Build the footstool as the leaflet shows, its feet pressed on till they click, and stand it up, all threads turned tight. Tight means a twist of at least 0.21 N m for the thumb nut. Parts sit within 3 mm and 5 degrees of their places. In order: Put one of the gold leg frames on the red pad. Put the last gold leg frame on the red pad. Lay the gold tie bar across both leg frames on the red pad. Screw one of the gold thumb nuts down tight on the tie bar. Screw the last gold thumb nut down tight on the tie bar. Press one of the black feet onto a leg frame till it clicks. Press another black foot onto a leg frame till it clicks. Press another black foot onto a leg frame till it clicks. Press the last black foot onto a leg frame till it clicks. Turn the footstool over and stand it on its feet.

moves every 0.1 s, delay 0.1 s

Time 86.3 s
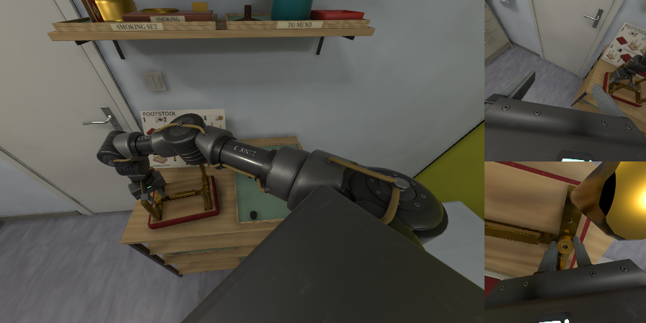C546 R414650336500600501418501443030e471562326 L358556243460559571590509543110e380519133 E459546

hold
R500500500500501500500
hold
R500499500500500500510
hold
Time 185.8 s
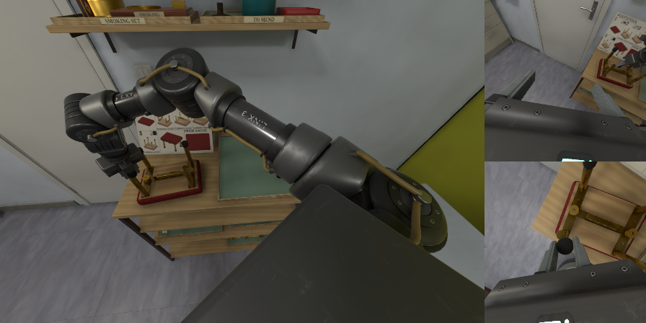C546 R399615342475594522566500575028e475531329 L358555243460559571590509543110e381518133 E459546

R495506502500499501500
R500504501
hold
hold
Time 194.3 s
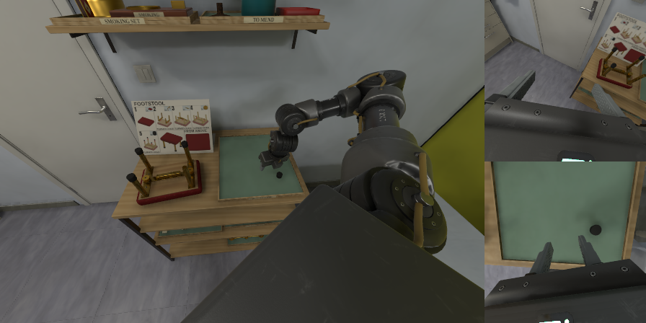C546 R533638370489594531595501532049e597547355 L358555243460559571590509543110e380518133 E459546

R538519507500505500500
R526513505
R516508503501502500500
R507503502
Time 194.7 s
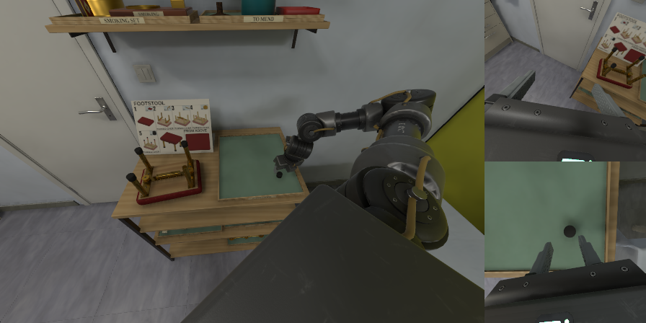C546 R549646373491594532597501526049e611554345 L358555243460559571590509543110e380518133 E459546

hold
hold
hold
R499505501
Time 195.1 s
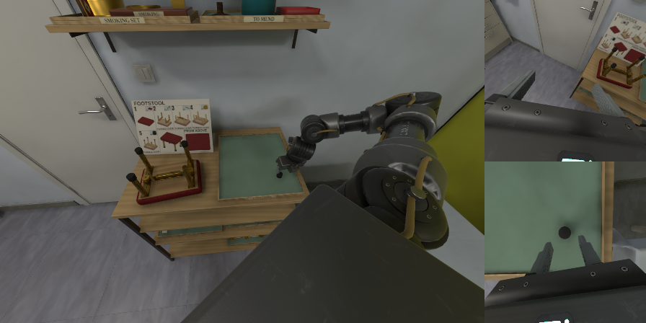C546 R551647374492594533597500525049e612554343 L358555243460559571590509543110e381518133 E459546

R499511503
R498519506499500500500
R498524509
R497525509
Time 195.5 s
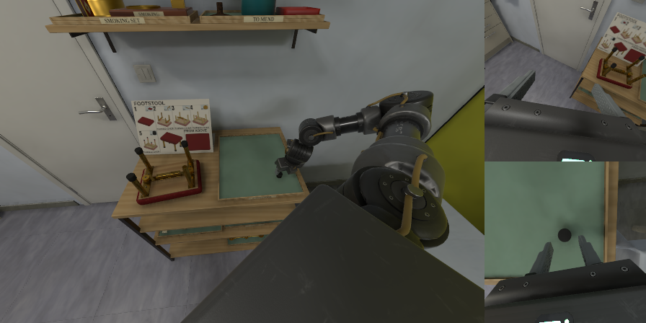C546 R551652376492594532597500525049e610554345 L358555243460559571590509543110e380518133 E459546

R498523507
R498517505
R499510503
R500504502
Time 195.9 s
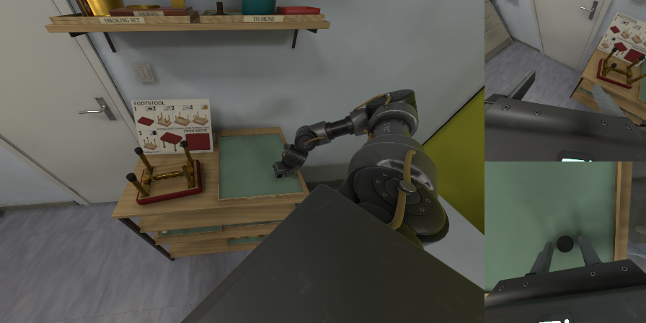C546 R550661378492594532597500525049e605556349 L358555243460559571590509543110e380518133 E459546

hold
R500500500
R500500500500500500460
R500500500500500500460
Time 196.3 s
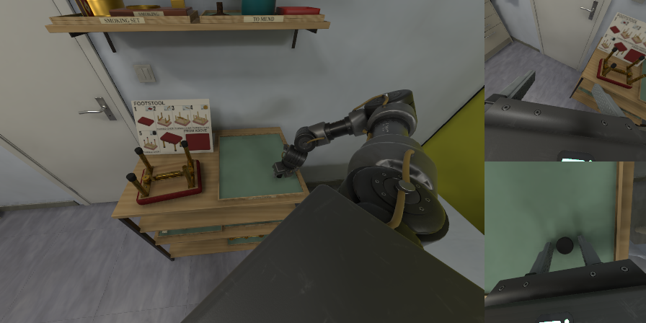C546 R550661379492594532597500525049e605556349 L358555243460559571590509543110e380518133 E459546

R500500500500500500460
R500500500500500500467
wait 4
R500497500
R499493500
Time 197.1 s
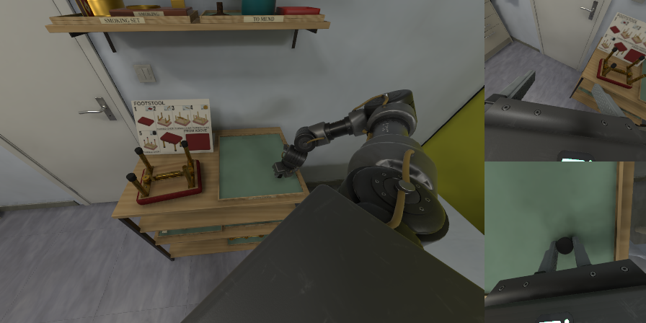C546 R550661379492594532597500525029e605556349 L358555243460559571590509543110e380518133 E459546

R496487499500499500500
R490482498
R481478496500498500500
R471476494500497500500
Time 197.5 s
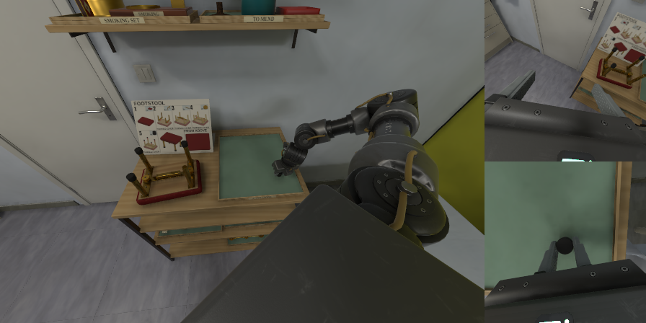C546 R548657378491594532597500525029e605555349 L358555243460559571590509543110e380518133 E459546

R460477492500496500500
R452479490500495499500
R449480490500495499500
R447479489500494500500
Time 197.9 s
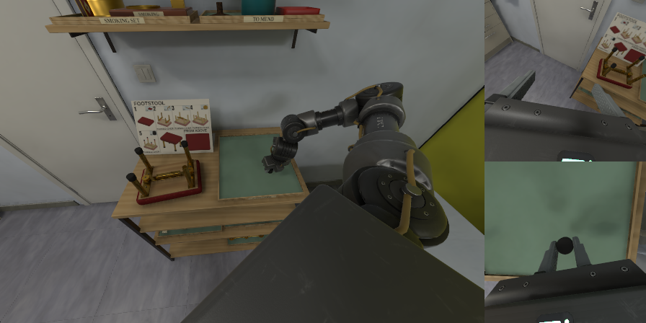C546 R533647375490594531595500531029e595552356 L358555243460559571590509543110e380518133 E459546

R447479489500494500500
R448479489500494500500
R448480489500495500500
R447479489499495500500
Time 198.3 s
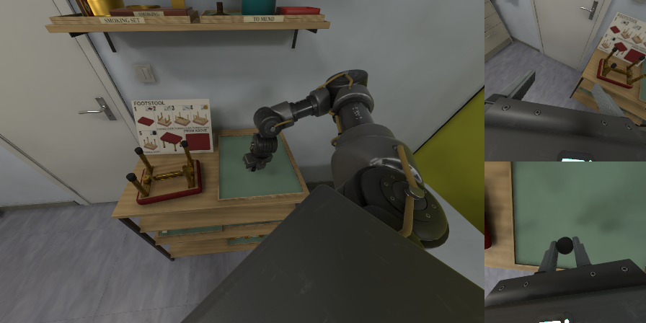C546 R512639371487594531592500538029e574548364 L358555243460559571590509543110e381518133 E459546

R447479489499495500500
R447479489500494500500
R448479489500494500500e447478499
R448479488500494500500e447472495
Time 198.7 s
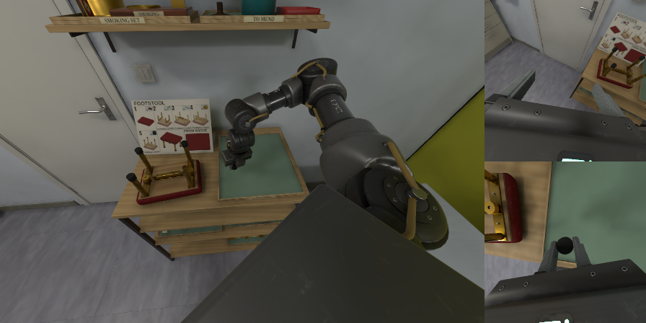C546 R491631366485595529589500545029e552542367 L358555243460559570590509543110e381518133 E459546

R447479489500495501500e450475492
R448479489500495501500
R448479489500494500500
R449479489500494500500
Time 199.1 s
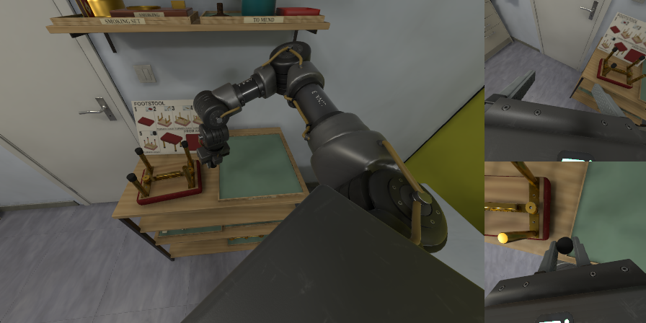C546 R469622362483594528586500552029e532533365 L358556243460559571590509543110e381519133 E459546

R454484490500495500500
R459489491500496501500
R468496493500496501500
R479501496
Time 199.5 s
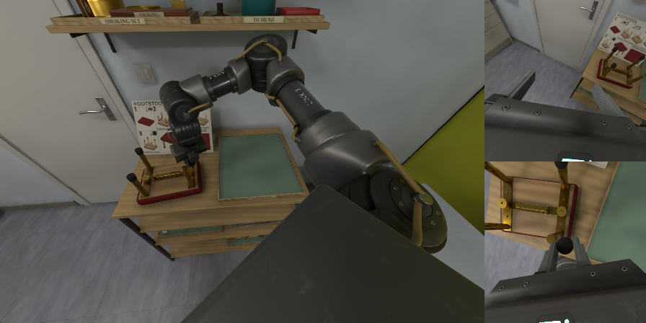C546 R450616357481595526582500558029e516529359 L358556243460559571590509543110e381519133 E459546

R489504499
R496505500
R500504500
hold
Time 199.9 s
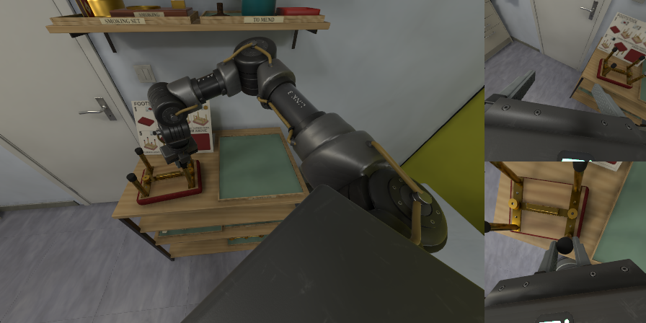C546 R444617356480594526580501559029e511530357 L358555243460559571590509543110e380519133 E459546

hold
hold
R500501500
R500502500500499499500
R500504500
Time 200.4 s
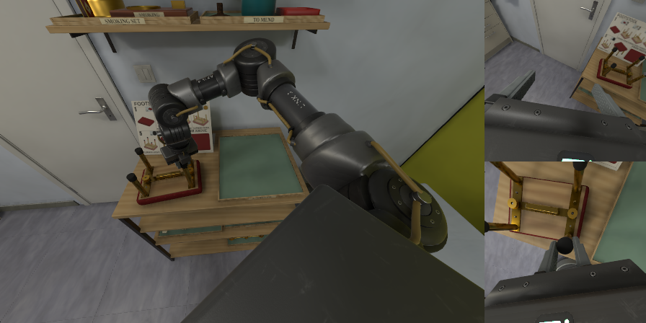C546 R444617356480594526580501559029e511531358 L358555243460559571590509543110e380519133 E459546

R501505500
R501506500501500500500
R500506500
R500506500e497502499
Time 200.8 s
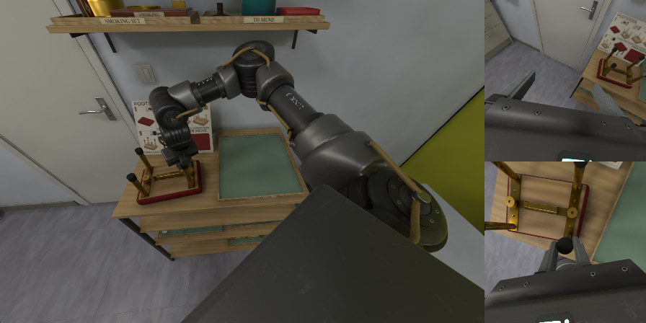C546 R444619356481594526580500560029e510532358 L358556243460559571590509543110e380519133 E459546

R500506500e497502499
R500506500e499501500
R501506500
R501505500
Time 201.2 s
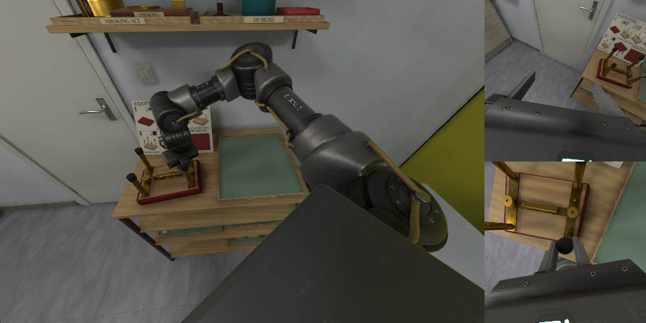C546 R444622356481594527580499560029e509533357 L358555243460559571590509543110e380519133 E459546

R500505500
R500504500
R500500500
hold
